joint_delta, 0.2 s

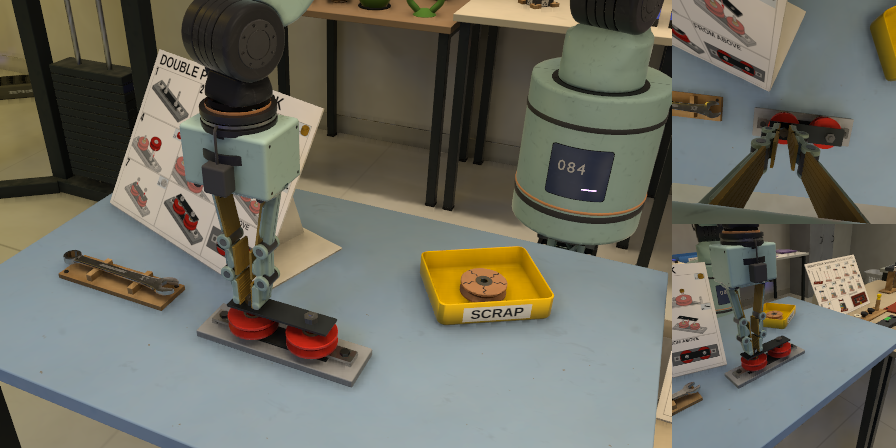R joints 21 52 78 0 50 -20, 898 -340 87, 0 0 -100, 2 100 0, 16. Torso joints 152. Camera 1529 75 635, -78 -36 -52, -42 91 0

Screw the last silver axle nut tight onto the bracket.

R500500499500501705494
